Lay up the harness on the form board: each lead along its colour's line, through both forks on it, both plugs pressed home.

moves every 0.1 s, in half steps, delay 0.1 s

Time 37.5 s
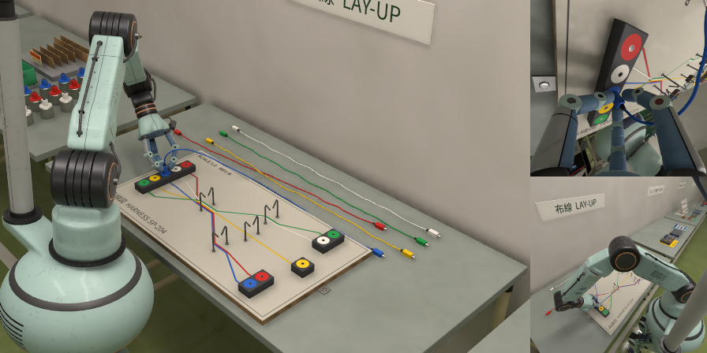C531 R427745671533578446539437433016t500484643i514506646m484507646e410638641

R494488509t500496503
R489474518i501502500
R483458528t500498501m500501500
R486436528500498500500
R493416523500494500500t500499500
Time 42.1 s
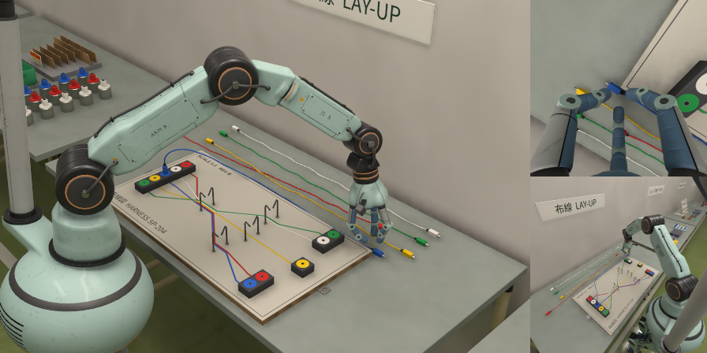C531 R562747591514598485434521572025t500479646i518510646m482511647e481641584

R498504504514500512500
R496508505519500518500
R494512509527500525500
R495512514532502529500
R497512512533502527500
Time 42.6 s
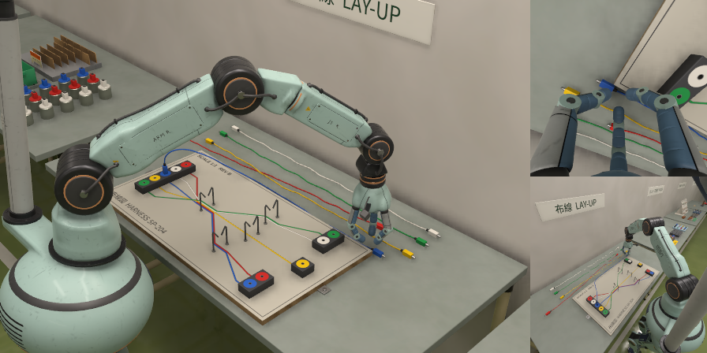C531 R561749594500600499432500574025t500479646i518510646m482511647e485646581

R496512511529500525500
R496510508522500519500
R496512505514500512500
R500514500506500505500
R504516495504500502500
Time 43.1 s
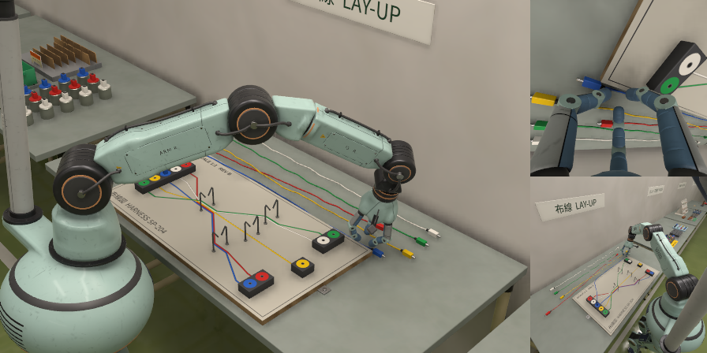C531 R559752597480595522436470571025t500479646i518510646m482511647e492659575

R512512486
R520504477500500500500
R522502473
R521500474499500498500t500498501
R512488486496500495500
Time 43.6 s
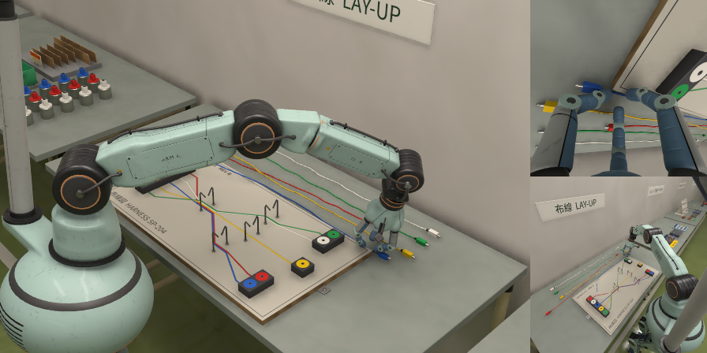C531 R563754593479595523436468570025t500480646i518511646m482511647e495666572

R505478496491500492500
R503478498482500486500
R505486494474500479500
R510488490468500471500
R510488490464500469500
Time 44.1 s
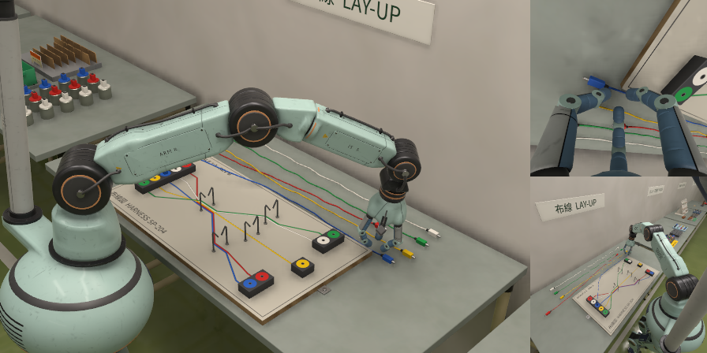C531 R565750590489599511433484573026t500479647i518510646m482511647e492657574

R508488491469500473500
R508492494477500480500
R505496496485500486500
R502496499491500492500
R502498499495500496500
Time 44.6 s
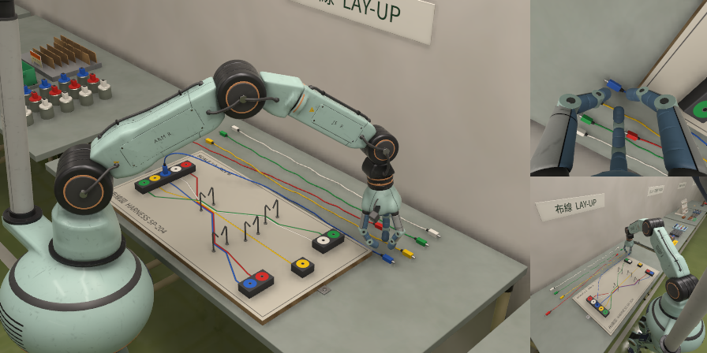C531 R568748587512599488434517573026t500479647i518510646m482511647e485646581

R502500499496500498500
hold
hold
hold
R500508500
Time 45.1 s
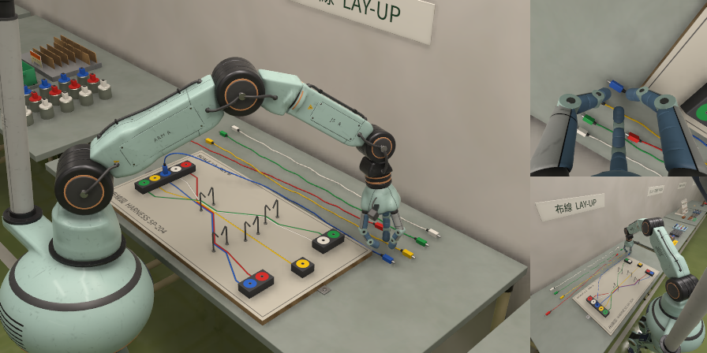C531 R569747587514598485434521572026t500479647i518510646m482511647e485646582

R500516497
R504526495
R504534492
R504532495
R500522497
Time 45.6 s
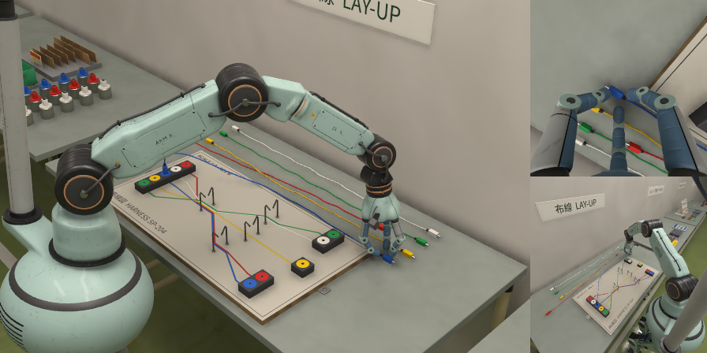C531 R569753586514598485434521572026t500479647i518510646m482511647e487649582

R502514496
R505508494
R507506492
R505504494
hold
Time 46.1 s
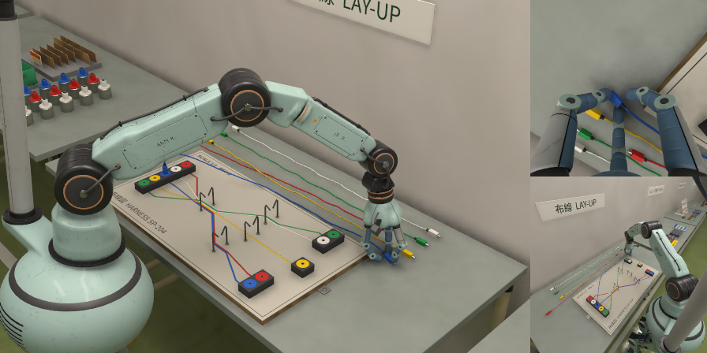C531 R570756584514598485434521572026t500479647i518510646m482511647e488651581

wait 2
Ri497498500m504497500
hold
Ri496498500m504497500
Ri496498500m505497500
Ri496498500m501500500
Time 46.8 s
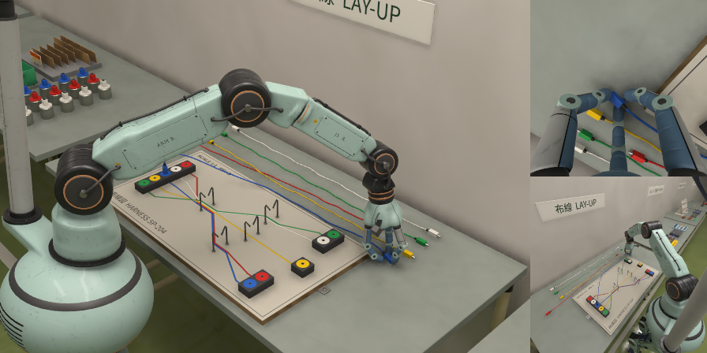C531 R571756584514598485434521572022t500479646i516509646m485509647e488652581

Ri496498500
Ri496498500
Rt500501500i499499500m503498499
Rt500505498i495497497m509495496
Rt500506498i494496496
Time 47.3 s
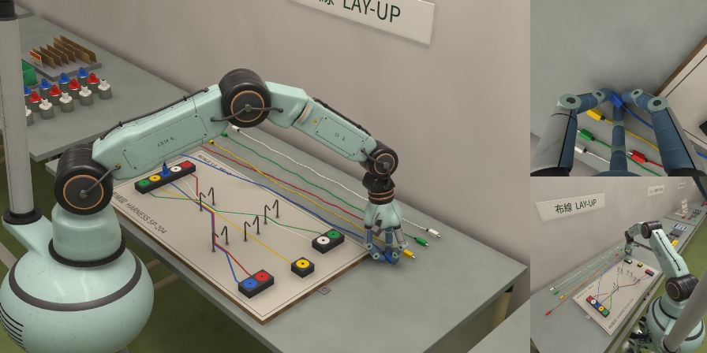C531 R571756584514598485434521572018t500479647i512507647m485508647e488652581

Rm509495496
R500496500m508496496
R500490500
R500478500t500505498i492497496m508496496
R500468500i490497495m510496495
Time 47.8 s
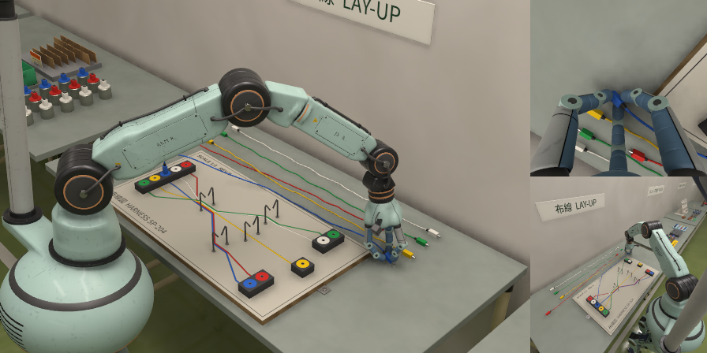C531 R571755584514598485434521572014t500482646i512505646m488506646e488651581

R500470500t500505498i489497494
R500478500t500505498i488496494m512495494
Rt500506498i487496493m513494493
Rt500506497i486496492m515494492
Ri485496492
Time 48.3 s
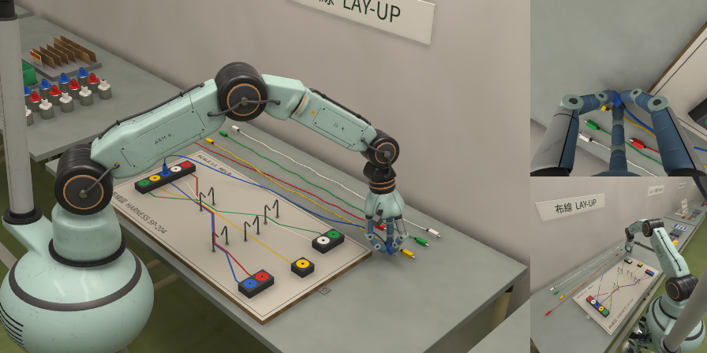C531 R571749584514598485434521572012t500484645i511505646m488506646e486648580

hold
hold
R500490500503500500500t500504498
R498476501506500501500t500508497i480493489m521492488
R496456501508500501500t500509496i479493488m522492487
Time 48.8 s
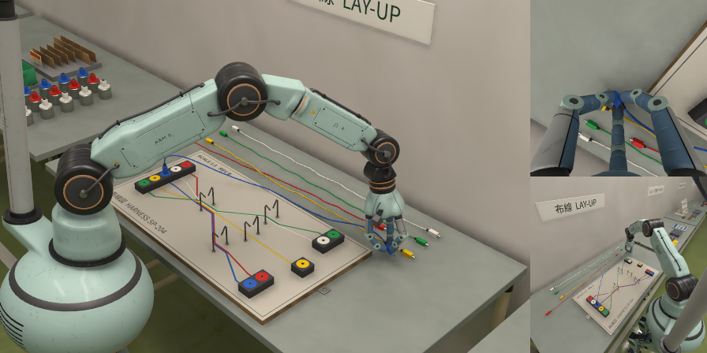C531 R571748584514598485434520572011t500485644i511505645m488506646e486647580

R491438502512500503500i479493487
R490416503515500504500i478493486m522492486
R488402504519500505500
R488394504522500506500m523492486
R488390504522500506500i478494486
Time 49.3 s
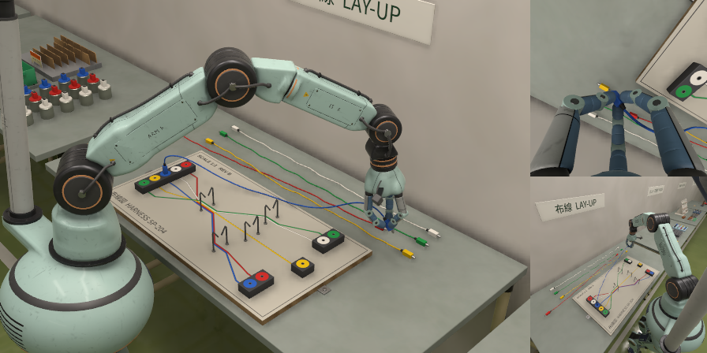C531 R568729585511599498434509574009t500487644i510505645m488505646e481637576

R487394502522500506500m523493486
R484396499523502507500t500507496
R476402485525504513500t500507497i478495487
R467408470529508521500t500506497m523493487
R456428448533512530500
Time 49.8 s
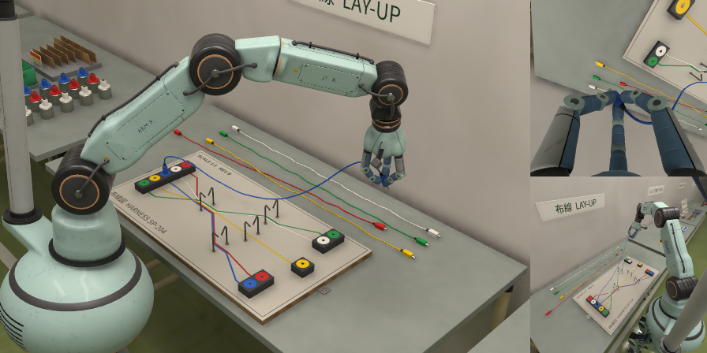C531 R564703586505598517434491575009t500487644i510505645m488506646e475628569

R444448430533514537500m523494487
R437468420531514537500m524493486
R431478416527516535500
R427486417522518529500t500505498
R424488420516520521500m523494486
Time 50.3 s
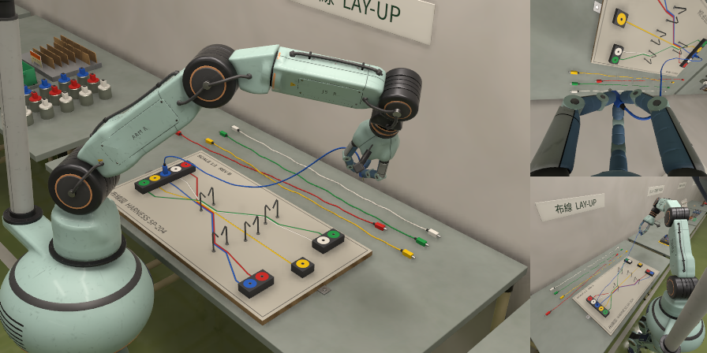C531 R547686568480586547455450574009t500487644i510506645m488506646e475628554

R421490422510520513500
R422492426503520508500t500505498i477495487m524494486
R431494439501518504500
R447496453498514501500t500504498
R465498467498510501500i477496486
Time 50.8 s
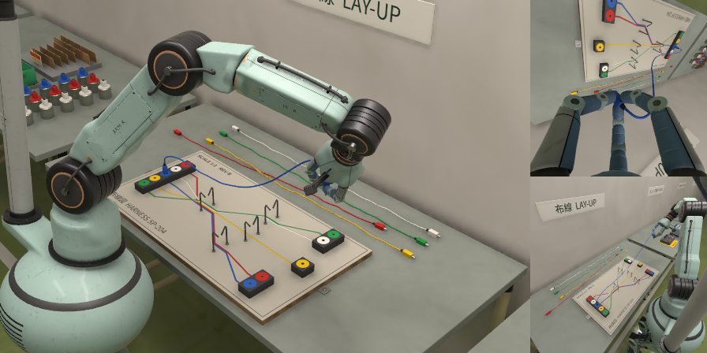C531 R527683548482579558474439575010t500487644i510506646m488506646e461617546

R480498480
R490500490498502501500
Rt500503499
hold
R500500500i476496486
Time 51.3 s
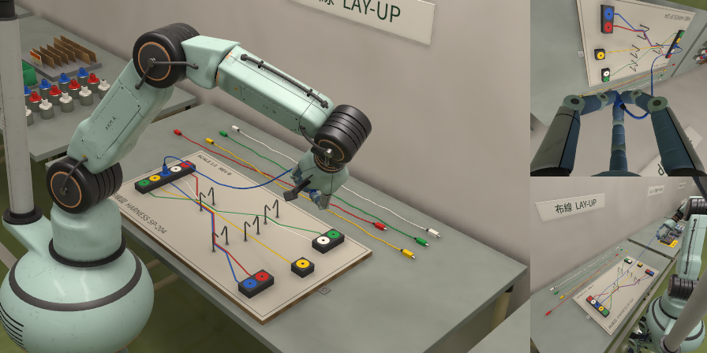C531 R522682543485580558479440577010t500487644i510506646m488506646e457613545

hold
Rm525495486
R500500503t500503499
R502500509500498500500m525495485
R500502520t500502499
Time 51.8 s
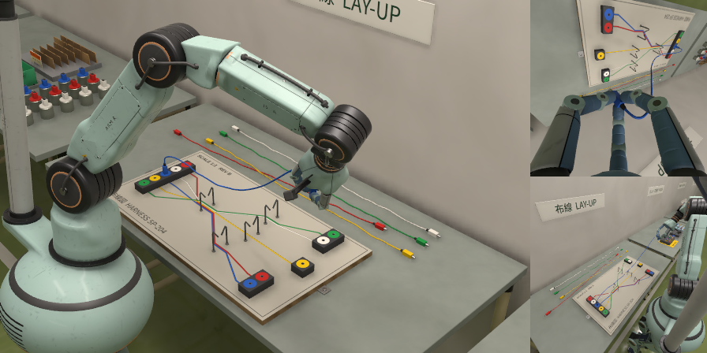C531 R522682543484580558479440577010t500487644i510506646m488506646e457613545

R485506534
R469508546
R463508551
R462508552
R462508552
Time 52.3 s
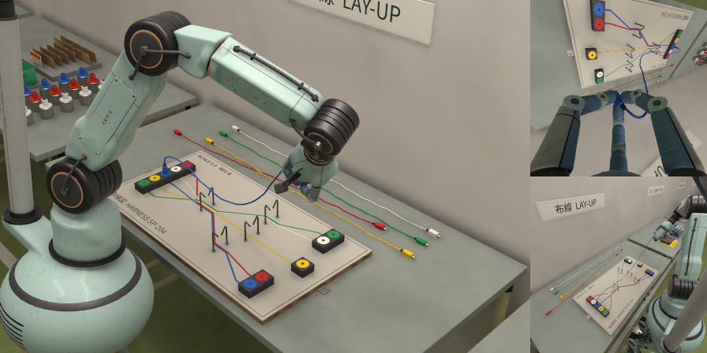C531 R518684551484580558478440577010t500486644i510506646m488507646e452609551

R458508544500498500500
R450508510500490500500
R444508472500482500500
R437506447501476502500
R436504438501472502500
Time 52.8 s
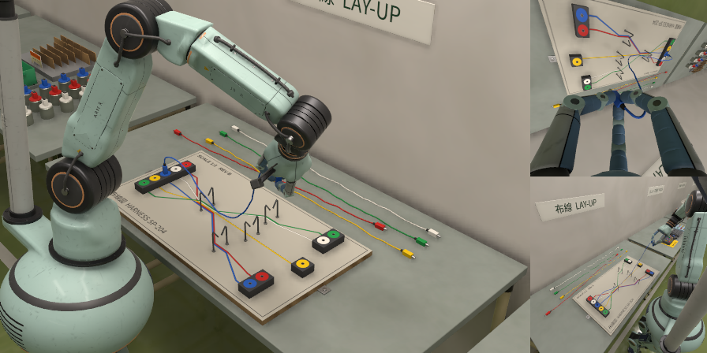C531 R505686559482580557474440576010t500486644i510506646m488507646e443604556

R434502447498474501500
R437502460498478501500
R455502474498484501500
R474500485498490501500
R488500494500494500500
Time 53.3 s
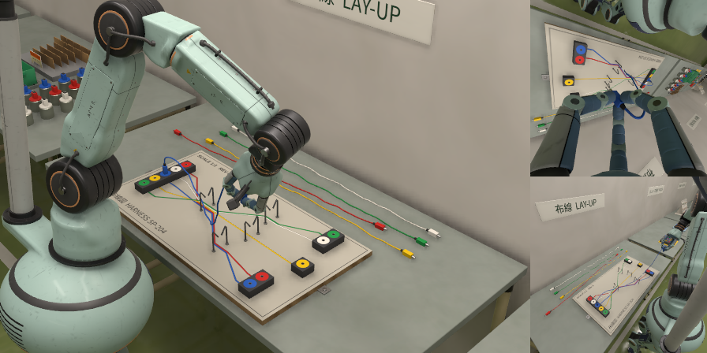C531 R487687545469580551458440568010t500486644i510506646m488507646e439602554

hold
R499500498
Rt500501500
hold
hold
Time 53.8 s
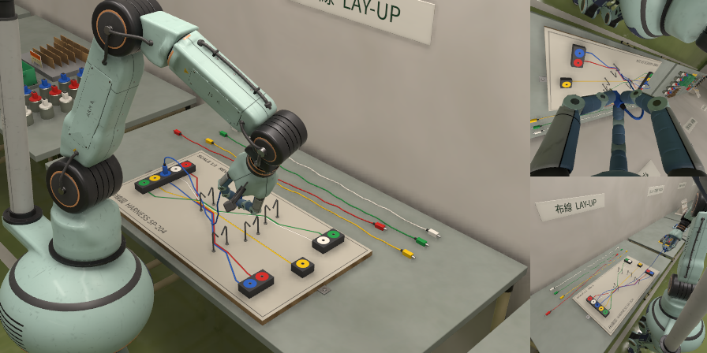C531 R485687544468580551456440567010t500486644i510506646m488507646e438602554

R511502504500496500500t500502499
R523506507500492500500
R529526505500492500500
R528548501500494500500
R521562494500496500500
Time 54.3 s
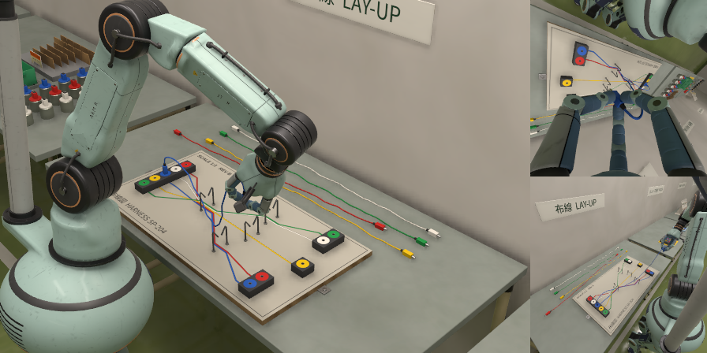C531 R489690545465580549453440565010t500486645i510506646m488507646e442604553

R512568489
R503572488500502500500
R500576493500504500500t500501500
R495582506499510498500
R487586520499514498500i476495485
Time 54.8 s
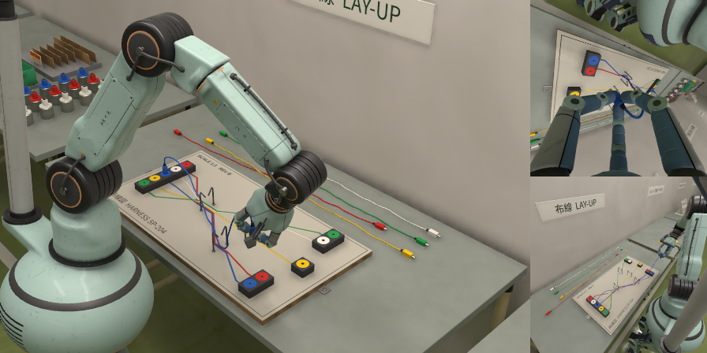C531 R492709543465579549453439564010t500486645i510506646m488507646e453610548

R483586528499516498500
R483584528499518498500
R489578521498514501500
R491568512498506501500
R496550505499502498500
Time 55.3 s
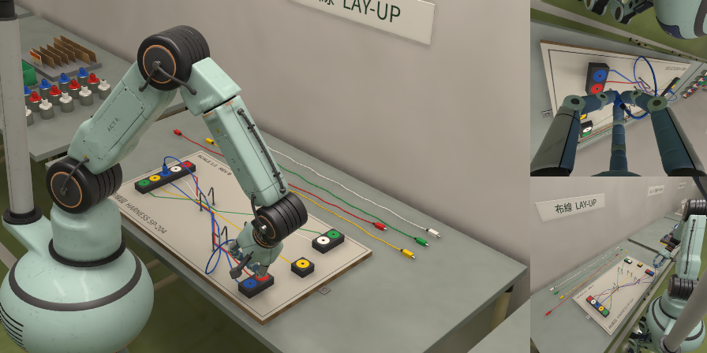C531 R489732549472580554463439570010t500486645i510506646m488506646e460616545

R498528501
R500512500
R500506500
R500504500
hold
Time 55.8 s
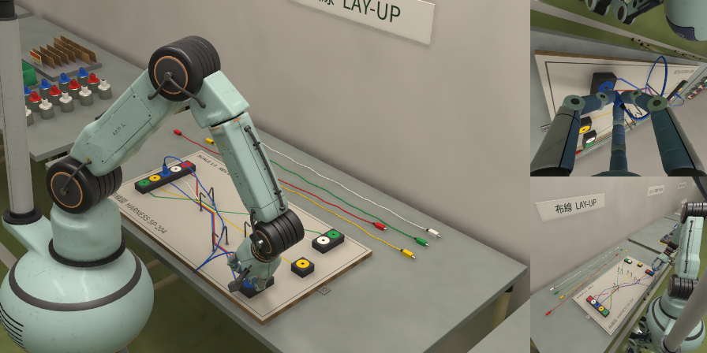C531 R488740550473580553463440571010t500486645i510506646m488506646e464619543

hold
hold
R503504500503502500500
R507510502506502501500
R506512505506502501500
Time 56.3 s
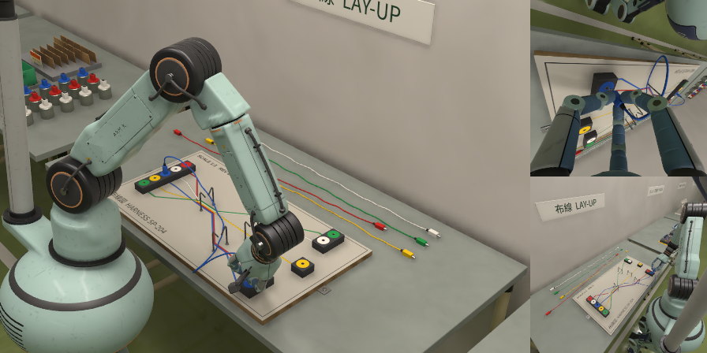C531 R489741550473579555464439570010t500486645i510506646m488506646e464620543

R505512506506502501500
R502512506
R501510504
R501508502
R500508500i476496486
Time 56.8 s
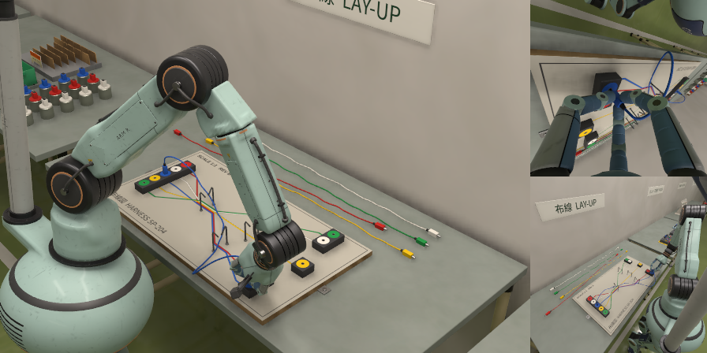C531 R489744552473577558465436569010t500486645i510505645m488507646e467623541

Rm525494484
R500504500
hold
Ri476497486
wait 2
R500508500
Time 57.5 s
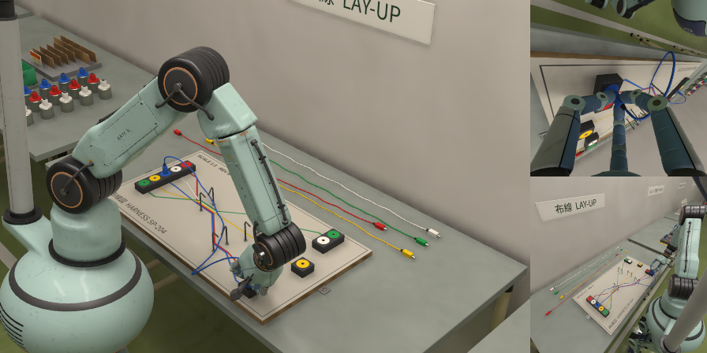C531 R489744551473577558465437569010t500486645i510505645m489508646e468623541

R500514500
R500518500
R500518500m525492485
hold
Rt500509495i483488489m520485487
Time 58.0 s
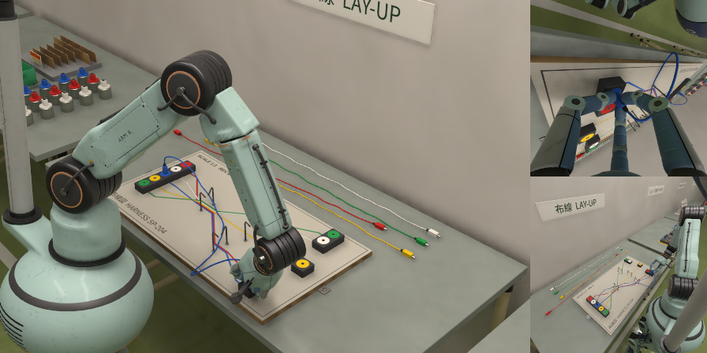C531 R489747551473577558465436569011t500488644i509508645m488511646e469625540

hold
hold
R500504503t500505497i482492489
R500498503m521488487
R498494501i481493489
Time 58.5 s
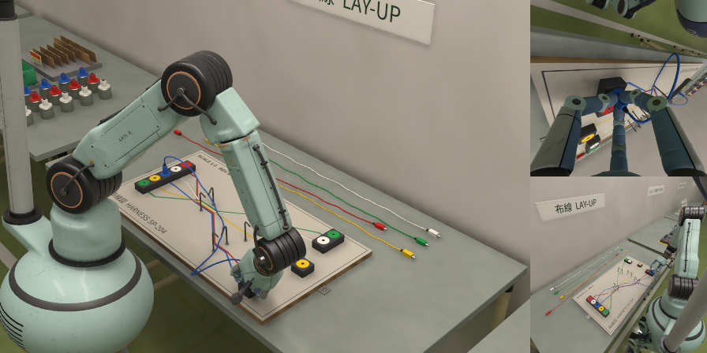C531 R490747551473577558465437569007t500490643i510504645m488507646e469625540

R500492500i481495489m521490487
R500492500
Rt500508496i481497490m521492488
hold
hold
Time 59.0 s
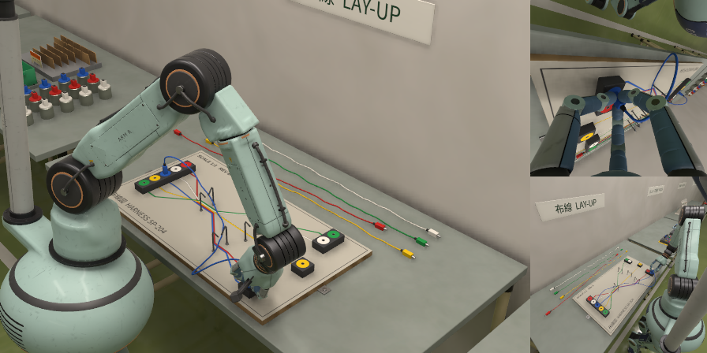C531 R489746551473577557465437569008t500488643i510502645m488505646e468624541

Rt500504498i490498495m511496494
Rt500499500i500500499m500500499
Rt500498500i502501500m498501500
Rt500496500i503503500m497502500
hold
hold
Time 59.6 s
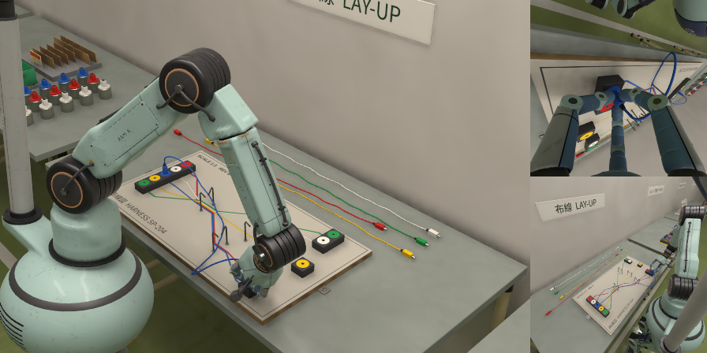C531 R489745551473577557465437569014t500484644i513503645m485506646e468624541

Rt500500501i504504501m497503500
Rt500498502i504505501
R502496496t500497502i504505501
R506490491
R508474481t500498501m500501500
R514456472t500498501i501501500m500501500
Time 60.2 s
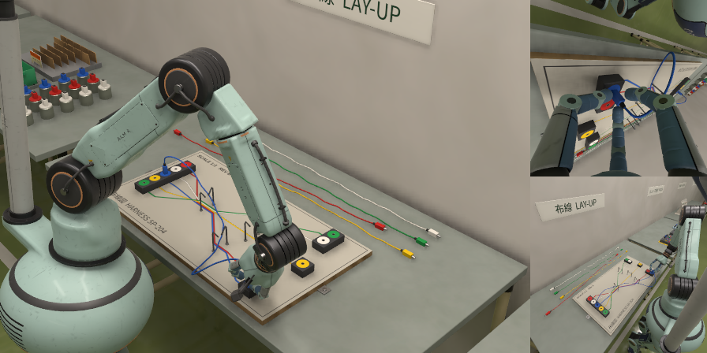C531 R490744550473577557465437569024t500481646i517509646m482509646e468624540

R515438474500502500500
R512416483497506500500
R502414519494518499500
R489428568490534497500
R480446603486546498500
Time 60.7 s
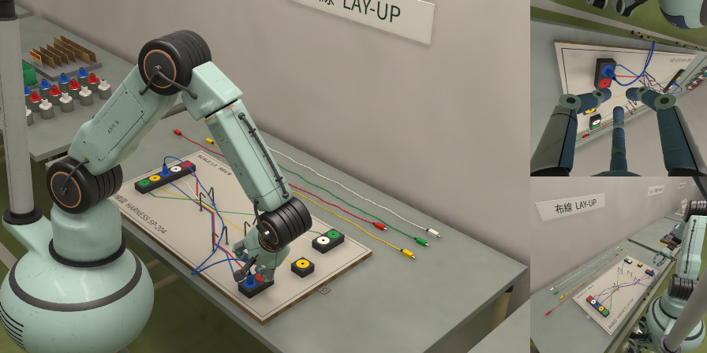C531 R493726547478579557469439573026t500479647i518510646m482510646e457614544

R478458610484548499500
R477470613486548501500
R477482618487550502500
R477494618488550504500
R478502623486550505500
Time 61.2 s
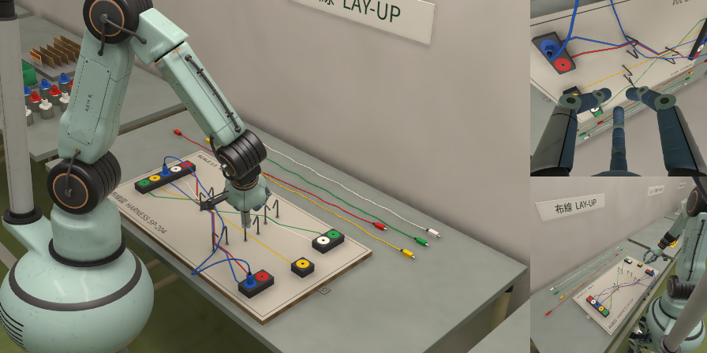C531 R487716577502587549505451587026t500479647i518510646m482510646e430599565

R480508619488548507500
R479508614489546508500
R481508607490542507500
R483508601491538504500
R485506592491534504500
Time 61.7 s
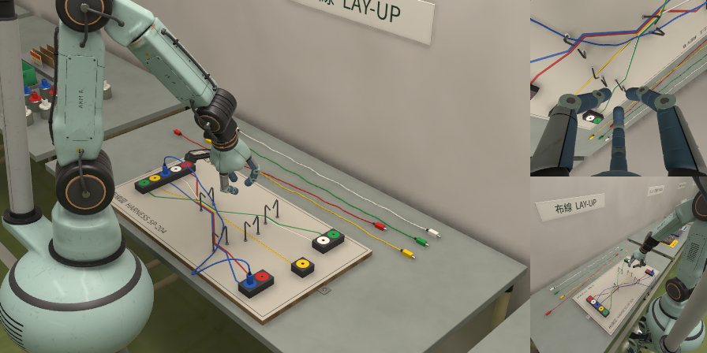C531 R481718605514593534543463582026t500479647i518510646m482510646e415596571

R485506589494532505500
R486506591495534506500
R483508593494536509500
R481510600494540512500
R480512613494546512500
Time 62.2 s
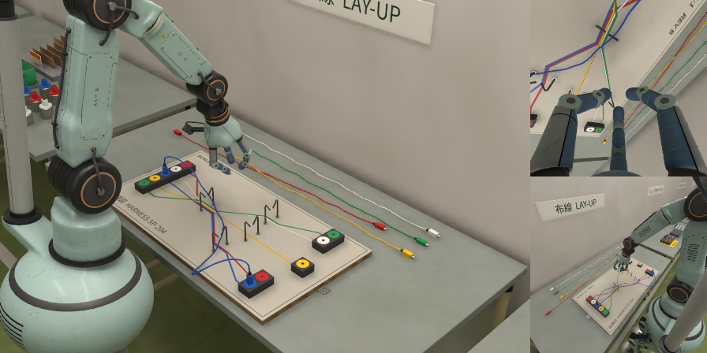C531 R476720631519597518572474564026t500479647i518510646m482510646e421598578

R480512619495548514500
R480512619498548514500
R479512621499550516500
R480512619501548517500
R480512619501548517500
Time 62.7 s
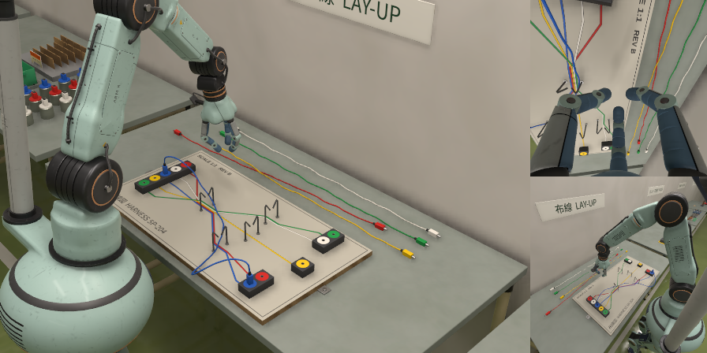C531 R470723663512599505595487527026t500479647i518510646m482510646e430607600

R480512619501550517500
R481514617502550516500
R483518616502550516500
R482530612505550516500
R482542609506550518500
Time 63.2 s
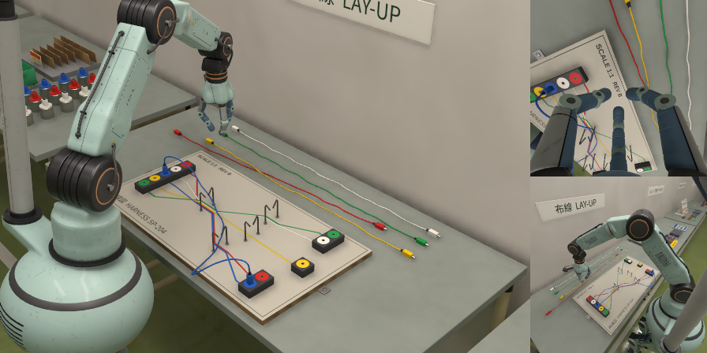C531 R463726695498600502598502481026t500479647i518510646m482510646e435625623

R483552603508550517500
R486562594508548514500
R488560574508540511500
R492552556509534508500
R496538538506524505500
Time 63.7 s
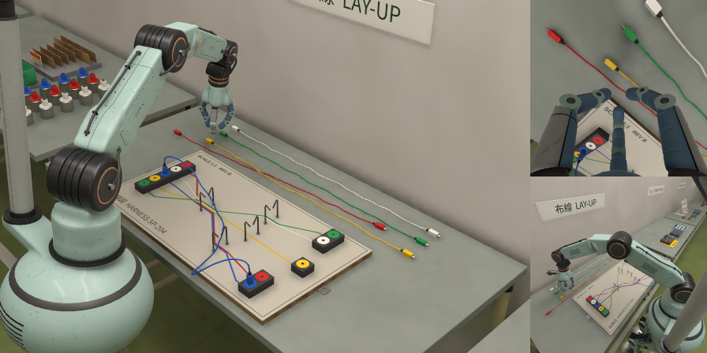C531 R458741722487599509579516441026t500479647i518510646m482510646e438648640

R498524524505514504500
R498512511504508502500
R501506504
hold
hold
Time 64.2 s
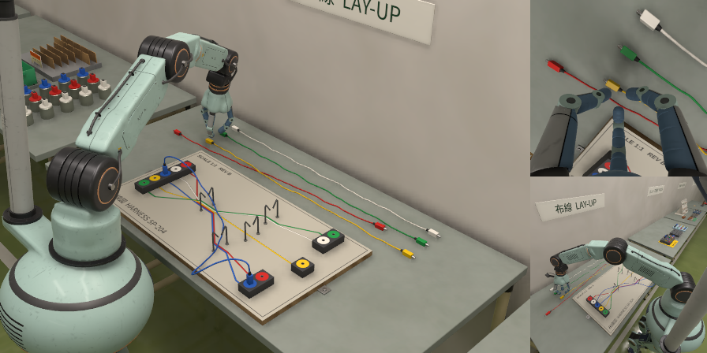C531 R457747728485598514570521432026t500479647i518510646m482510646e438655643

hold
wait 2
R497508502
R492516503
R489528506
R488534507500498500500
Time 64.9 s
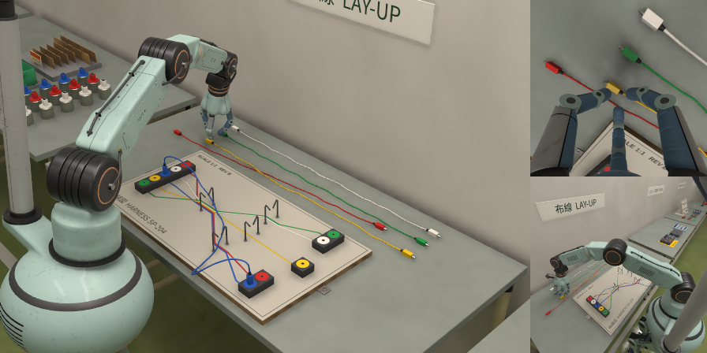C531 R456749729485598515570521432026t500479647i518510646m482510646e438656643

R491530504
R495524504
R495514504
R494508505
R494506505
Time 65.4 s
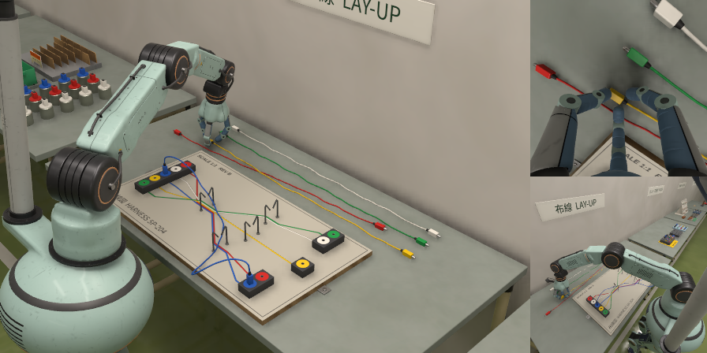C531 R454755730485598515571521432026t500479646i518510646m482510646e438660645

R495504506
R495504504
hold
hold
Ri496498500m504498500
hold
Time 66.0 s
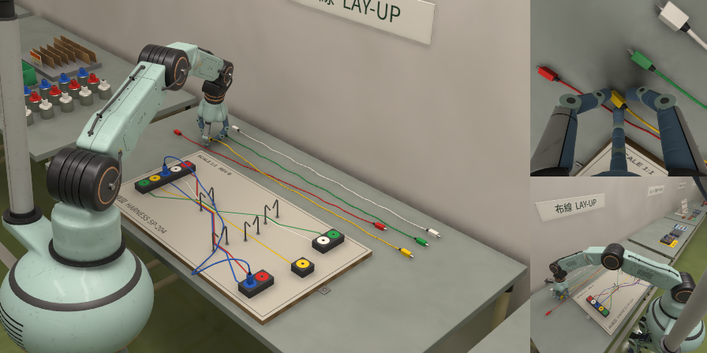C531 R453756731485598515571521432025t500480646i518510646m482510646e437662646

Rm504498500
Ri496498500m504498500
Ri496498500m504498500
Ri496498500m504497500
Ri496498500m500499500
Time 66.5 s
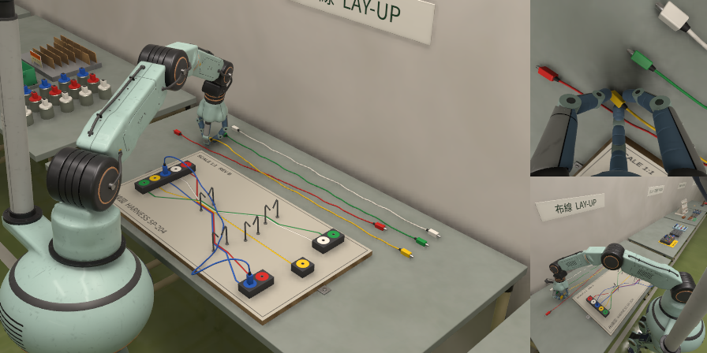C531 R453756731485598515571521432018t500480646i513507647m487508647e437662646

Rt500503499i496498498m505497497
R500502500t500505498i494497496m508496495
R500496500
R500488500t500505499i494497497
R500476500t500505498i492497496m508496496
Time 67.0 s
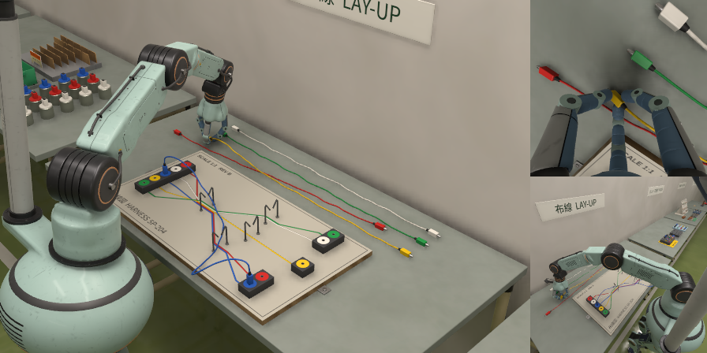C531 R453755731485598515571521432014t500482645i512506646m488506646e437661646

R500468500t500505499i491496496m509496496
R500472500t500505498i489495495m511496495
R500482500t500505498i488495494m512496494
R500492500t500505497i487495493m513495493
Rt500506497i486495492m514495492
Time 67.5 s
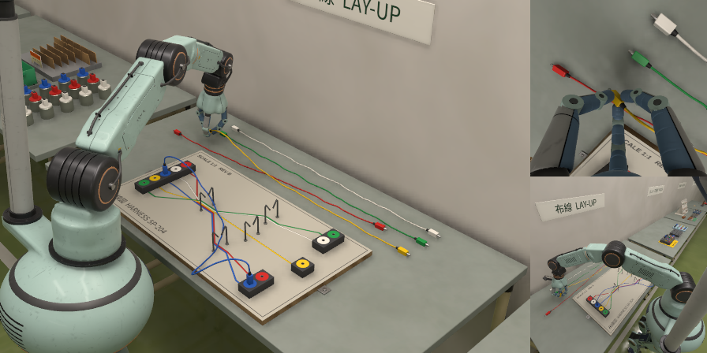C531 R453749731485598515571521432012t500484645i512505646m489506646e437658645

hold
Ri485495492m515495492
hold
hold
R497494492498498497500t500508496i480493488m520493489
R495486481496496495500t500509496m521492488
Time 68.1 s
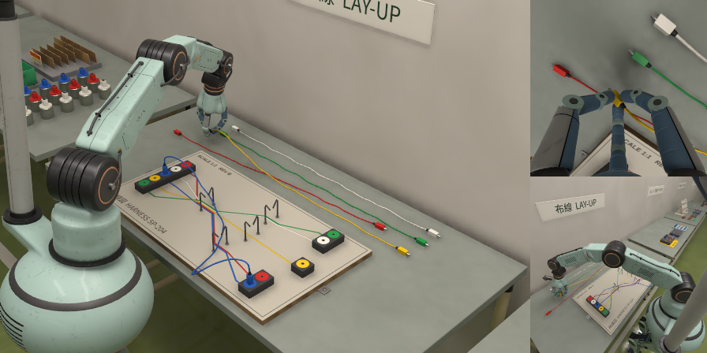C531 R453749731485598515571521432011t500485644i512505646m489505646e437658645

R493472465493494490500t500509496i479492487
R492460446488490484500i478492487m521493487
R487448430484486479500
R485442418481484479500i478493487m522493487
R483436412479482476500
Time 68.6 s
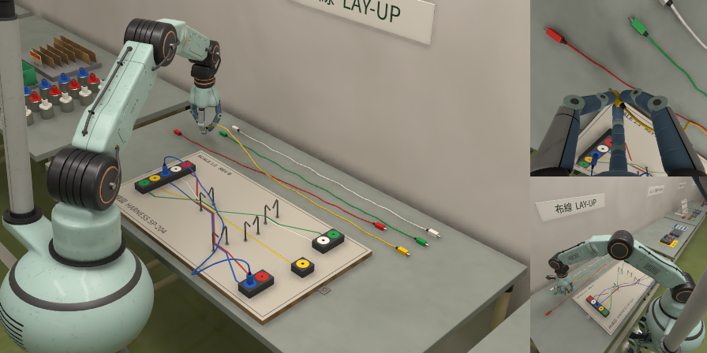C531 R451739717498600504579504438009t500487644i511505646m489505646e432643639

R482438411479480473500
R471442409479480473500m522494487
R461450409479482473500t500507497i477494486
R448462412480482470500
R433476415483480471500
